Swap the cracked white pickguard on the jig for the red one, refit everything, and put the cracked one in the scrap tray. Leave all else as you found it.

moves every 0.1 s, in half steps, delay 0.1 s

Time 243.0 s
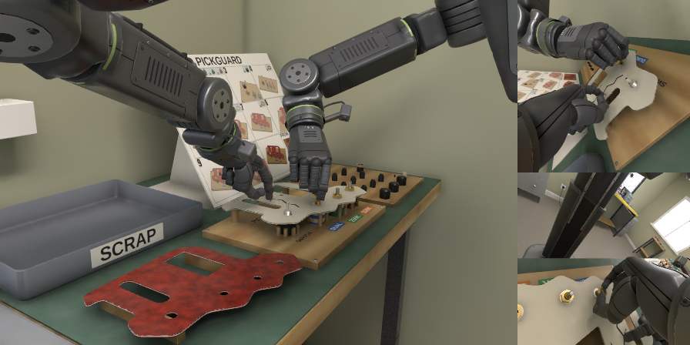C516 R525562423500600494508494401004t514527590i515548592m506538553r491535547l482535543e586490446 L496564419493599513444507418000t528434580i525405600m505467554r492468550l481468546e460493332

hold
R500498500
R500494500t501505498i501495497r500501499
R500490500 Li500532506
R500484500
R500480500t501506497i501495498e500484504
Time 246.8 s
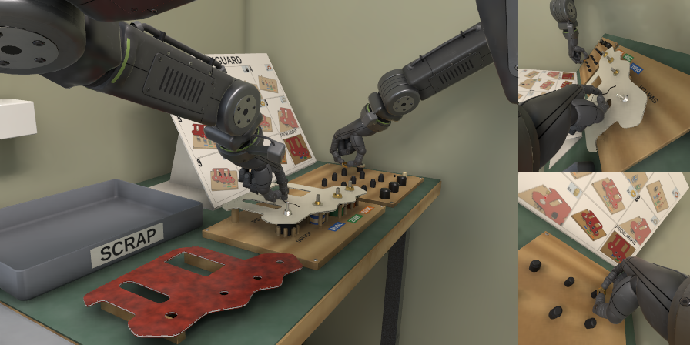C516 R549568498496600506432493573003t515526591i515547591m506538552r491536547l482535543e625486453 L502564417491599511449504414000t527434580i524401599m505467554r492468550l481468546e460495332

Li502511505
Li502512505
Li502513505
Li502514505
Li502514505
Li502515505
R502500500 Li502516505
Li502517505
Li502518505
R500502500490500499500
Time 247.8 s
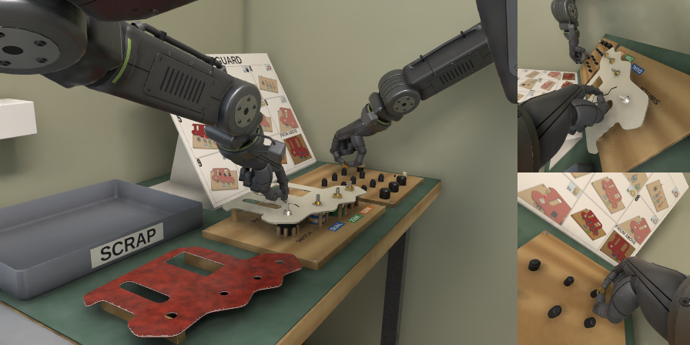C516 R549568498496600506432493573003t515526591i516547591m506538552r491536547l482535543e625486453 L503564418491599511449505414000t527434580i524403600m505467554r492468550l481468546e461495332

R500504502476500496500 Li502520506
R497506506462502494500e455486505 Li502521506
R495506510456502493500
R493506507458500496500
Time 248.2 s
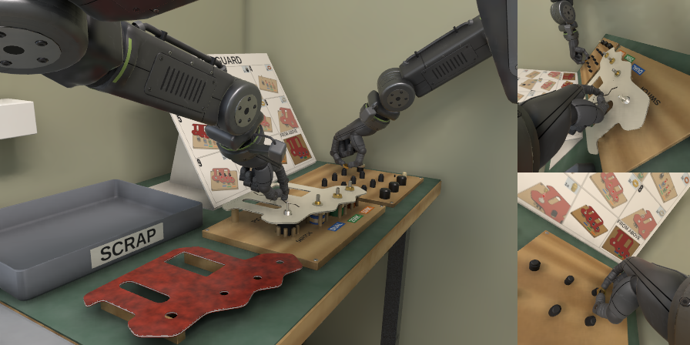C516 R550569498498600494432504573003t515526591i516547591m506538552r491536547l482535543e622483453 L503563418491599511449505414000t527434580i524404600m505467554r492468550l481468546e461495332

R494506501 L499518494
R494508497t500507495i500497499 Li501522506
R498510496
R498510498t500504498i500498500 Li501523506
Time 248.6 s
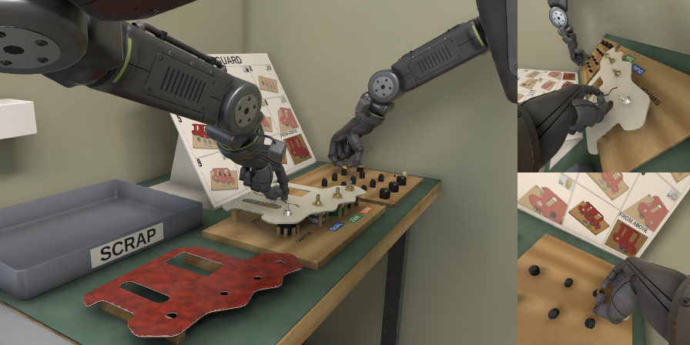C516 R549569499500598479432516572004t514526591i515547591m506538552r491536547l482535543e618486453 L503563418491599511449505414000t527434580i524404600m505467554r492468550l481468546e461495332

Rt501500501i500499500 Li501524506
Rt501499501i500500499 Li501525506
Rt501498501i500501500
Rt500498500i500503500 Li500525505
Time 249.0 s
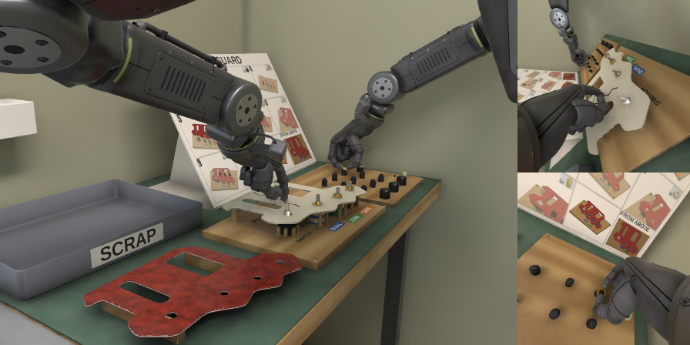C516 R549570499499598478432516572005t515525591i515547591m506538552r491536547l482535543e617487453 L503563418491599511449505414000t527434580i525405601m505467554r492468550l481468546e461495332

Rt500497500i500504500
Rt499494501i499508500m500499504r500499503l500498502 Li500525505
Rt499495500m500500505l500499502 Li500526505
Rt500499499m500500505r500499506l501498505
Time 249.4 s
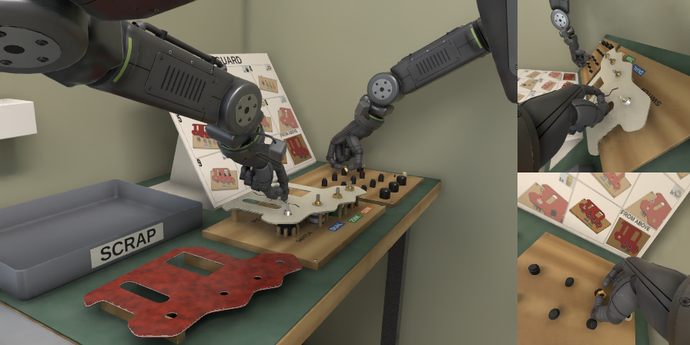C516 R549571499500598478432516572011t515521591i515552591m506538553r491536547l482535543e617487453 L503563418491599511449505414000t527434580i525406601m505467554r492468550l481468546e461495332

Rt500502499m500500505r500499504l500500503
Rt500503499r500500503l500500502 Li499526505
Rt500502500m500499504r500500502l500500501 Li499527505
Rl501500501
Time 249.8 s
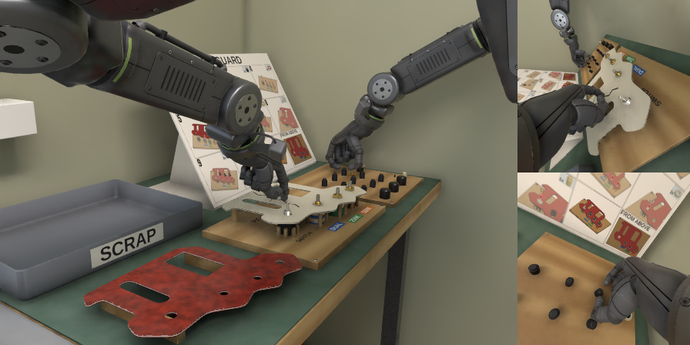C516 R549571499500598478432516572013t514521590i514556592m506537560r491534553l481534547e617487453 L503563418491599511449505414000t527434580i525406601m505467554r492468550l481468546e461495332

Rr500500502l501500501
Rl500500501
Rl500500501 Li499527504
Rr500499501
hold
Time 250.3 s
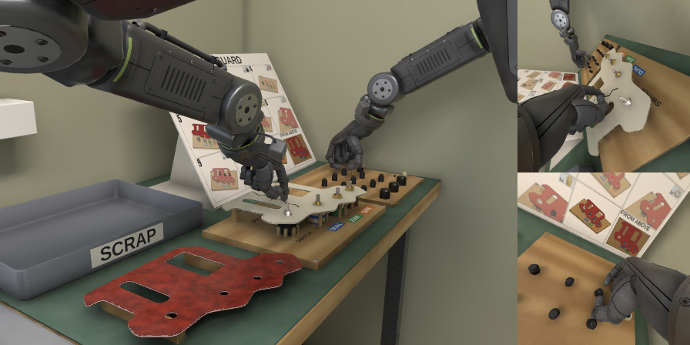C516 R549571499500598478432516572012t514522591i514556592m506537562r491534555l482533549e617487453 L503563418491599511449505414000t527434580i525407602m505467554r492468550l481468546e461495332

hold
R496498496l500500501
hold
hold
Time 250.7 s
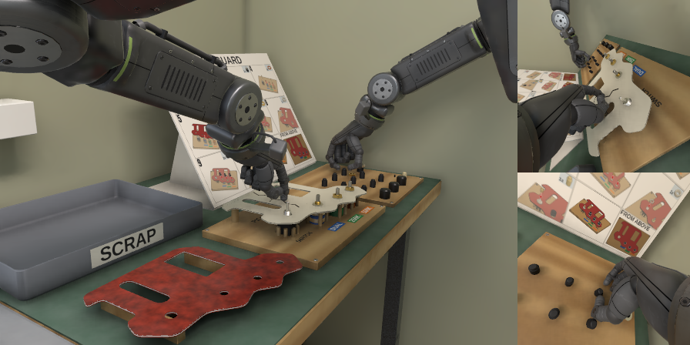C516 R549571499500598478432516572012t514522591i514556592m506537562r492533556l482533549e617487453 L503563418491599511449505414000t527434580i524408602m505467554r492468550l481468546e461495332

hold
hold
R498490500491498491500t500498500i500502500
R496480502480494482500 Li499525504
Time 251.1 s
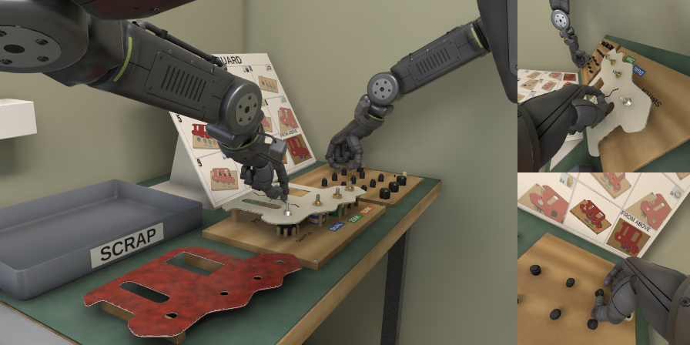C516 R549571498500598478432516572012t514522591i514556592m506537562r492533556l482533550e617487453 L503563418491599511449505414000t527434580i524408602m505467554r492468550l481468546e460495332

R494464499474478475500
R491450491473460473500
R484438462477442473500
R477434431480428476500e458470500
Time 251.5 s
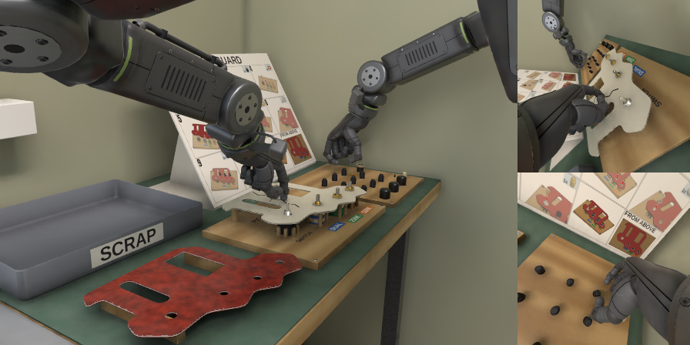C516 R549566498512594469429530563015t514520591i514558592m506537562r492533556l482533550e611488452 L503563418491599511449505414000t527434580i524408602m505467554r492468550l481468546e461495332

R469438396490418485500e489456505
R467448370498412496500e519456508
R467462354504410504500e531460507 Li499524505
R468474346507410511500e532470505
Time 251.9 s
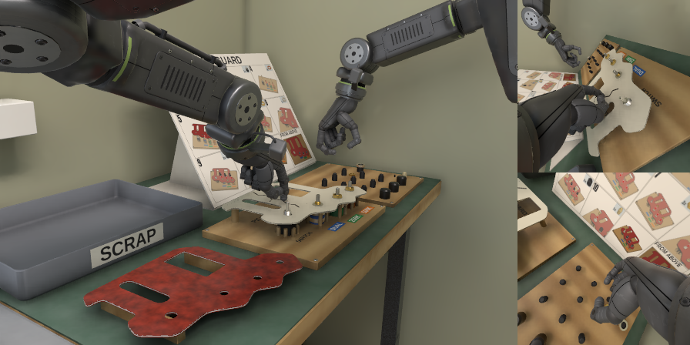C516 R545557486533590471414541529015t514520591i514558592m506537562r492533556l482533550e608482453 L503563418491599511449505414000t527434580i524408602m505467554r492468550l481468546e460495332

R466482342509410513500e516478504
R466490340508410517500e512490501
R468498340503410528500e518504500
R472504342498412542500e524520500
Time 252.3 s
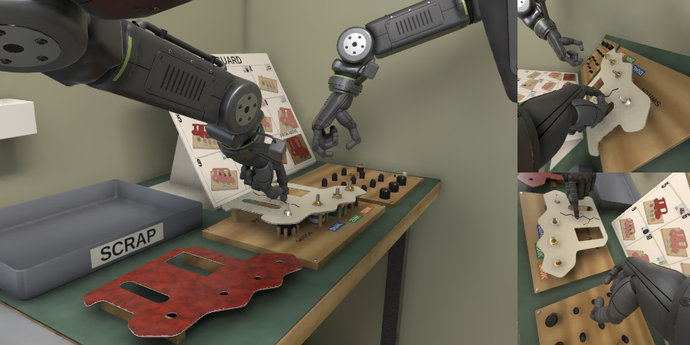C516 R540554463537593493408536487015t514520591i514558592m506537562r492533556l482533550e612478454 L503563418491599511449505414000t527434580i524408602m505467554r492468550l481468546e460495332

R475512353489416551500e532542497 Li499524504
R479522369482422554500e529560495
R484530400479430550500e525572491
R491540433479442544500 Li500523504
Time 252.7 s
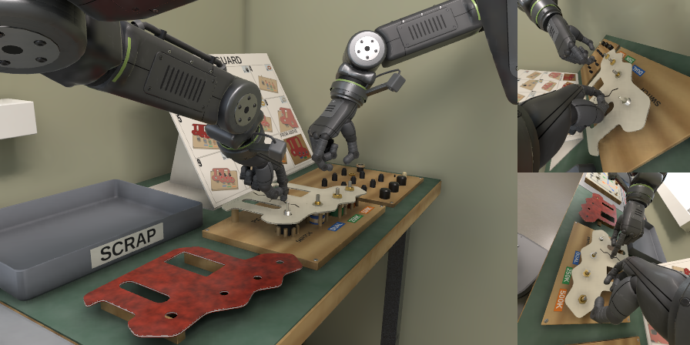C516 R536555441515599503417515446015t514520591i514558592m506537562r492533556l482533550e616482453 L503563418491599511449505414000t527434580i524408602m505467554r492468550l481468546e460495332

R494544461485460531500
R498540480
R499532492
R500522496 Li500522503
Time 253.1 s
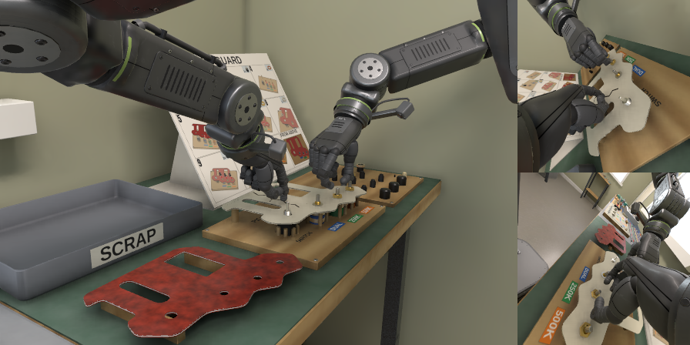C516 R534561432497600496433495426015t514520591i514558592m506537562r492533556l482533550e617492452 L503563418491599511449505414000t527434580i524408602m505467554r492468550l481468546e460495332

hold
hold
R498502500
Li499523504
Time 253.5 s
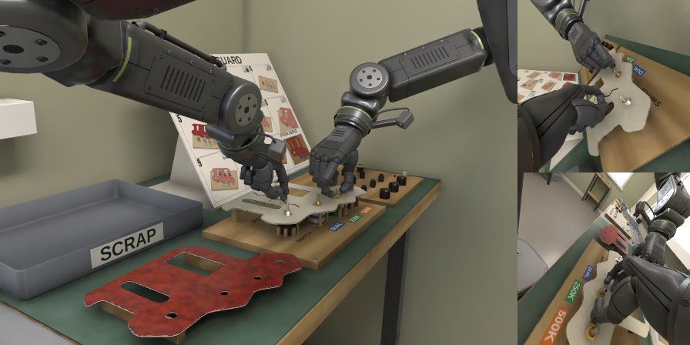C516 R534564432496600495434494425015t514520591i514558592m506537562r492533556l482533550e617494451 L503563418491599511449505414000t527434580i524408601m505467554r492468550l481468546e461495332

Li499524504
hold
R500500500500498500500t500503500i500497500
R500500502500490500500t500502499i500498499r500500499
R502502502500482500500t501506498i501495498m500500498r500500498l501500498
R500504502500476500500t500500499i500499500m499500500r500501500l501499500
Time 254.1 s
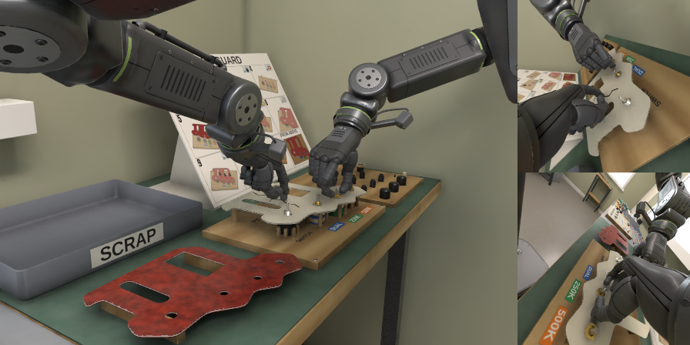C516 R534564432496600495436494423012t514522590i514556591m506537562r492533555l482533550e617494451 L503563418491599511449505414000t527434580i524408602m505467554r492468550l481468546e460495332

R500504500500474500500t500502500i500497500m500500499r500500499l501500499 Li499525504
Rt500499501i500499501m500500501r500500501l500500501
Rt500503501i500496501
R500500500500496500500t500503501i500496501 Li499525505
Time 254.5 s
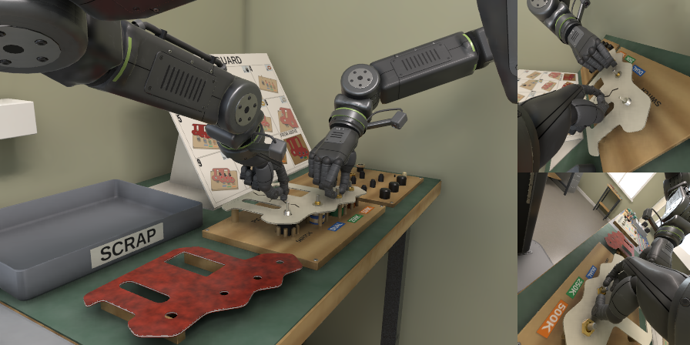C516 R534564432496600495445493417008t514524590i515554591m505537562r492534555l482533549e614496451 L503563418491599511449505414000t527434580i524408602m505467554r492468550l481468546e460495332

Rt500504500i500495500
Rt500503500i501495500
Rt500499500i500499500
Rt501502498i501496497m500500499r500500499l500500499
R500500500500496500500m500500498r500500498l500500498
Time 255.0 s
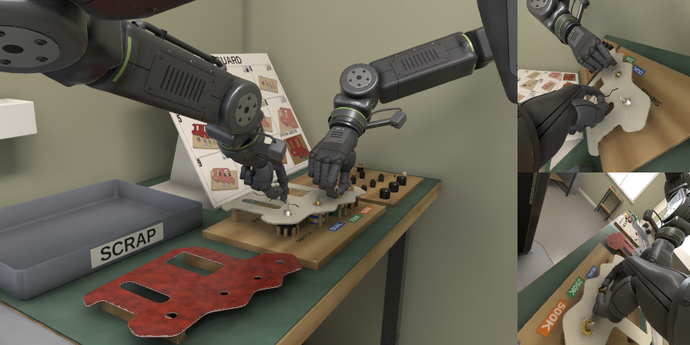C516 R534564432496600495447493416004t514527591i515550593m505537562r492534556l482533550e614496451 L503563418491599511449505414000t527434580i524408602m505467554r492468550l481468546e461495332

R500500500500480500500t501504498i501495498m500500497
R500500500500462500500i501494498r500500498l500500498
R500500500500446498500t500505498m500500498r500500498l500500498e446502494
R500500500500438498500t500506498i501493497m500500498r500500498
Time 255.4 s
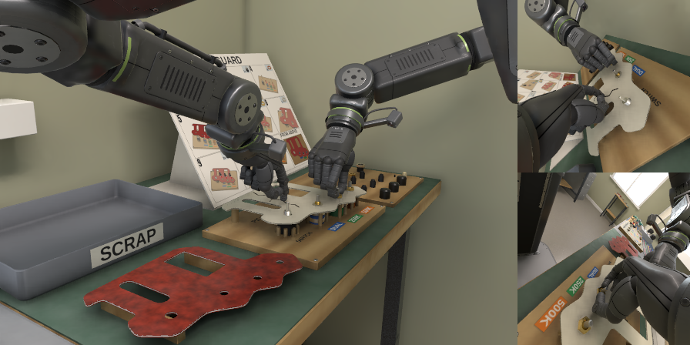C516 R534564432497600494456493410003t516527590i515549592m505537559r492533553l482533548e612496450 L503563418491599511449505414000t527434580i524408602m505467554r492468550l481468546e460495332

R500502498500436498500t499507497i501492496m500500498r500501498l501501498e435496491
R498502498500434500500m500500498e429484491
R500502500498434500500t500508496i502491495m500500498r500501498l500501498e423472490
R500500504500434500500e419462490
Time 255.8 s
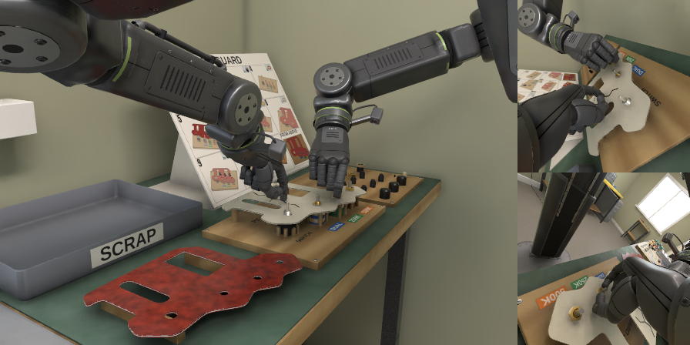C516 R534564432499600494484494401003t515527590i515549592m505537557r492534551l482534546e603496449 L503563418491599511449505414000t527434580i524408602m505467554r492468550l481468546e461495332

R500500502500434500500t500510496i502490495m500501498r500501498e421464486
R500502500500438500500e423460482
R500502498500454498500t500511495i502488494m500501498r500501498l500500499
Rt500508496i501491495m500500499
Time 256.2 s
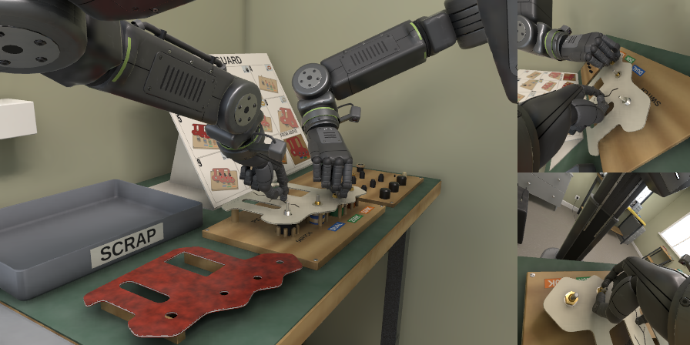C516 R534564432501600493523493403004t515527590i515549592m505538555r492535549l482534544e591490448 L503563418491599511449505414000t527434580i524408602m505467554r492468550l481468546e461495332

Rt500503499i501497499m500499500r500499500
Rt500499500i500501500m500500501r500499501l500500501
Ri500502500m500500501 Li500525504
Rt500497500i500503500
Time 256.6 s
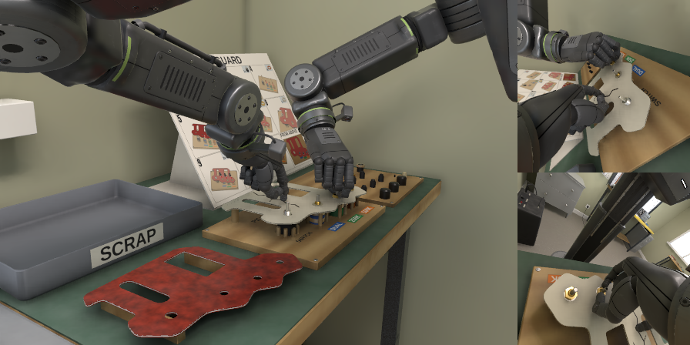C516 R534564432503600494530493405004t515527590i515550592m505537555r492535549l481534544e587488446 L503563418491599511449505414000t527434580i524408602m505467554r492468550l481468546e461494332

Rt500497500i500503500
Rt500495500i500506500m500500501r500500501l500500501
Rt499497500i499505500m500499504r500500502
Rm500500505l501498503
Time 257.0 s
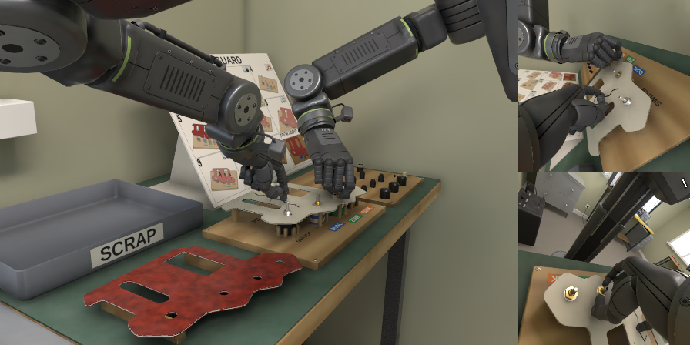C516 R534564432503600494530493405011t515522590i515555592m505537555r492535549l481534545e587488446 L503563418491599511449505414000t527434580i524408602m505467554r492468550l481468546e461494332

Rm500500505r500500502
Rl501499503 Li499524503
Rm500500502r500500502
hold
Rr500500502l500500501 Li499525504
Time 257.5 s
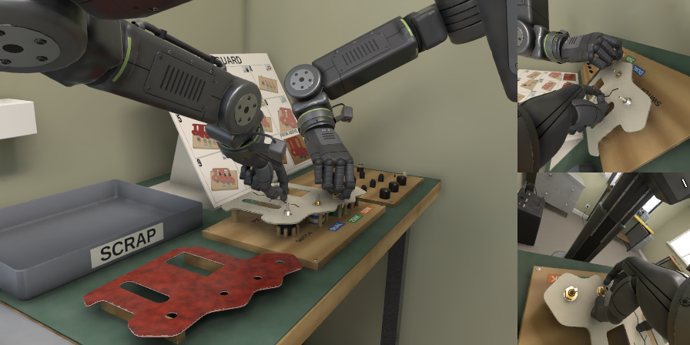C516 R534564432503600494530493405013t514522590i514557592m505537561r492535552l482533548e587488446 L503563418491599511449505414000t527434580i524408602m505467554r492468550l481468546e461494332

Rm500500501l500500501
Rr500500502l500500501
hold
R500500500500506500500t500502500i500498500r500499501 Li499526504
R500498502500538502500i500497499e527494515
R498498502500576502500i500498500
R500498504500606500500t500502499i500497499
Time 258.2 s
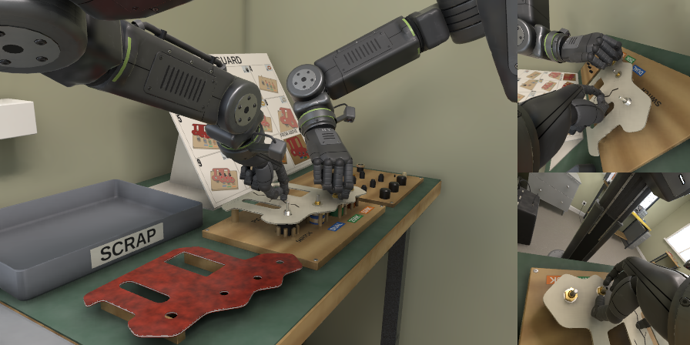C516 R534564432502600494522493403010t514523590i514555592m505537562r492534555l482533550e588488447 L503563418491599511449505414000t527434580i524408601m505467554r492468550l481468546e461494332

R500498502500622500500t501506498i501494498m500500498r500500498l500500498e607484531 Li499526505
R502496502500628500500t500500501i500501500m500499500r499500500l501500500
R502496500500630502500t500499501r500500501l500500501e602466521
R502498502500630502500t500497501m500500501l500500501 Li499525505
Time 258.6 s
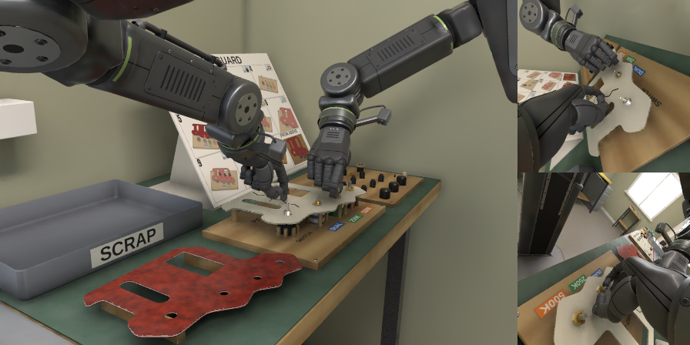C516 R534564432499600495461495408006t515526590i515553591m505536562r491534555l482533549e602485451 L503563418491599511449505414000t527434580i524408602m505467554r492468550l481468546e460495332

R502500502500624504500t500501500i500497500
R500498500498592504500t500501500i500499500
R500496498498546504500t500504498i500496498m500500499r500500499l500500499 Li499524504
R498496498498478502500t500504500i500497500m499500500r499500500l501500500 Li499525504
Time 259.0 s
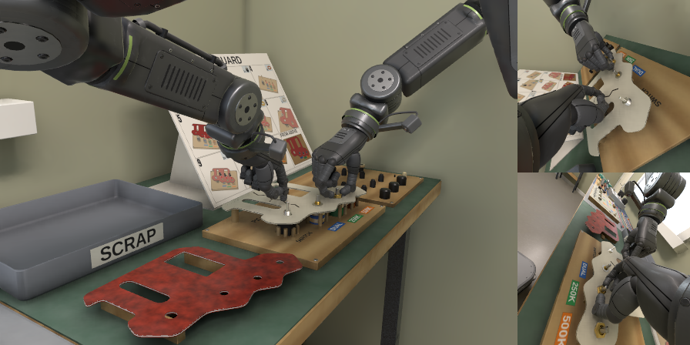C516 R534564433495600497416495446007t515525590i515553591m506537562r492534556l482533550e612478454 L503563418491599511449505414000t527434580i524408603m505467554r492468550l481468546e461494332

R498498498500420500500t500502499i500497499r500500499
R498500498498380500500t500497501i500500501m500500501r500500501e453572489 Li499524504
R498500498498362500500t500500499i500499500r500501500
R496500496496354500500t500502499i500497499m500500498r500500498l500500499
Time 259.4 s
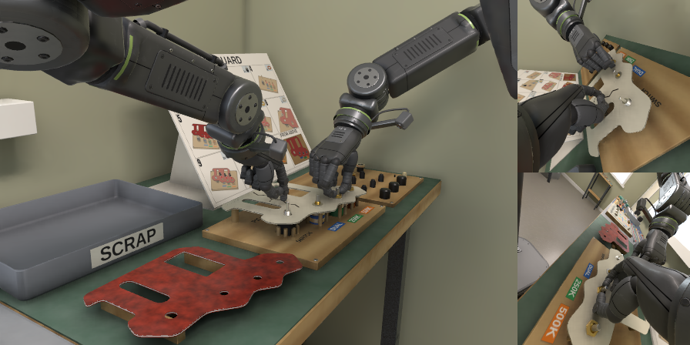C516 R534564433497600497434495425004t515527590i515551591m505536562r492534555l483533550e612484453 L503563418491599511449505414000t527434580i524409603m505467554r492468550l481468546e461494332

R498500496496360500500m500500498r500500498e377528469 Li500523504
R500500496496396500500t500501500i500498499 Li500522504
R502500498498446500500t500499500i500501500m500500501r500500501
R500498500500516500500t500497501i500504501m500500502l500500501
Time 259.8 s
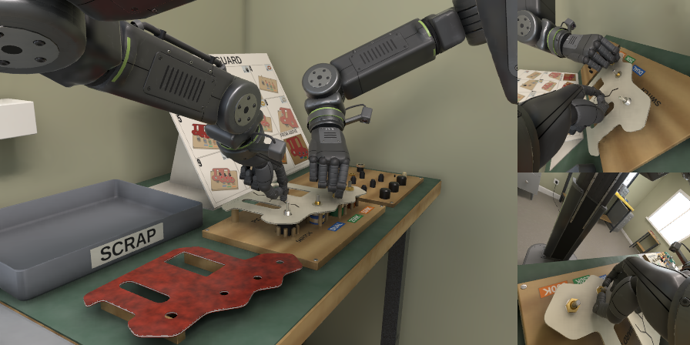C516 R534564432500600493505493400004t515527589i515551591m505536561r492534554l482533549e595489449 L503563418491599512449506414000t527434580i524408602m505467554r492468550l481468546e460495332

R500498502502576500500i499504501e568492519 Li499522504
R502498502500618500500
R502496502500640500500e616472524
R504498502500648502500e600452520 Li499523503
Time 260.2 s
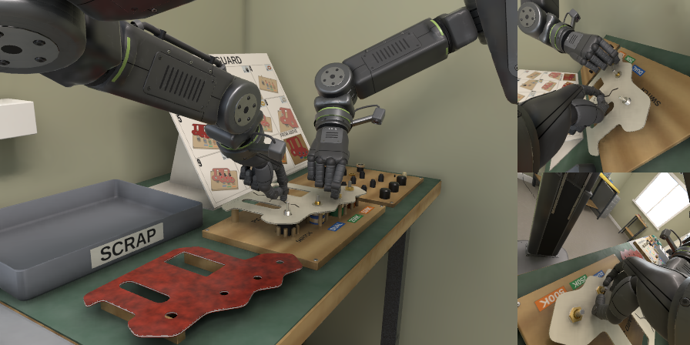C516 R534564432498600495470495405008t515525590i514555592m505536562r492534555l482533550e601488451 L503563418491599511449505414000t527434580i524408602m505467554r492468550l481468546e460495332

R502498502500644502500t500503500i500497500
R500498500498606504500t500502499i500498499 Li500522503
R500496500495556506500t500505498i501495498m500500499r500500499l500500499 Li500523503
R498496496496482504500t501507497i502493497m500500497r500500497l500500498e506522499 Li500524504
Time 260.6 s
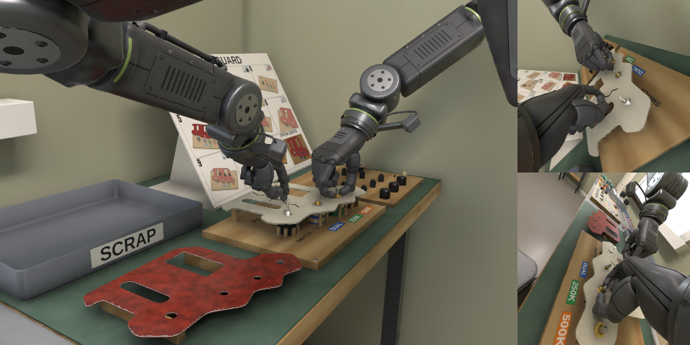C516 R534564433496600498416495445005t515526590i515553591m505536562r492534555l482533550e613479454 L503563418491599511449505414000t527434580i524408601m505467554r492468550l481468546e460495332

R498496496498422500500t501508497i502492497l501500498
R498498496498380500500m500500497l501500498
R498498496498362500500t501508497i501492496m500500497r500500498l501500498e411558483
R498500496496354502500r500500498
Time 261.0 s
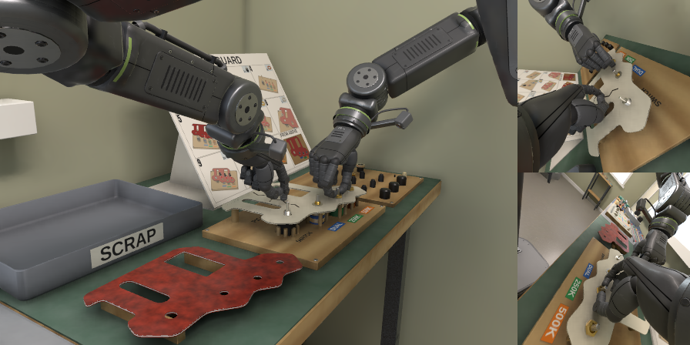C516 R534564433497600496434495425003t515528590i516551591m505536559r492534552l483533548e612484453 L503563418491599511449505414000t527434580i524408601m505467554r492468550l481468546e460495332

R498500496496360500500t500506497i500493497e379524467
R500500496498396500500t500502499i500498499m500500501r500500501
R500500498498446500500t500499500i501500500l500500501 Li499524505
R500500498500518500500t500498500i501502500
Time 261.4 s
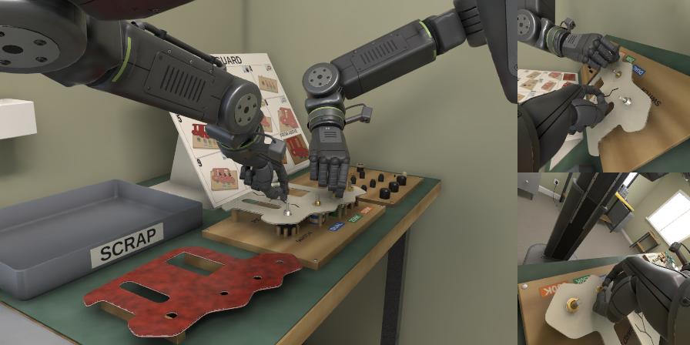C516 R534564432500600493500493400003t515528590i515551591m505536557r492533551l483533546e596489449 L503563418491599511449505414000t527434580i524408601m505467554r492468550l481468546e460495332

R500500500502578500500t500498500i500503500e568492519
R502498502502618500500t500498500 Li499524505
R502498502500638500500e614470524
R502498502500646502500
